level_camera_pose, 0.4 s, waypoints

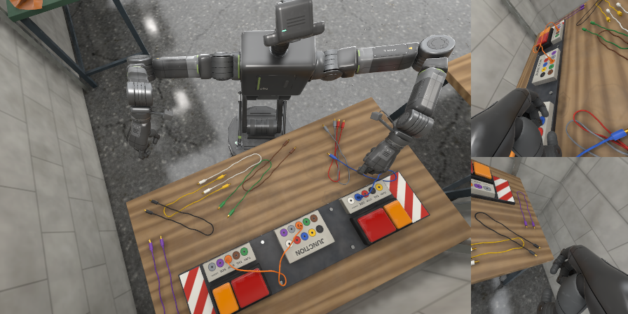R -338 740 281, 1 100 0, -41 0 -91, 15, tips 17 26 106, 17 68 108, 6 43 74, -10 40 67, -22 39 60. L 461 817 228, -1 100 -2, 59 3 81, 15, tips 17 -26 106, 17 -68 107, 6 -44 74, -10 -40 66, -21 -39 60. Base. Camera 1781, -3 95 31, 100 4 0
R416685320501600500459500409015t500500500i500500500m500500500r500500500l500500500 L615704307499600498559503581015t500500500i500500500m500500500r500500500l500500500 B500500500

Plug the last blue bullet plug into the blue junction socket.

R416685320500600500459500409015i500500499m500500499l501500499 L605726326470592524563500578015t500501500
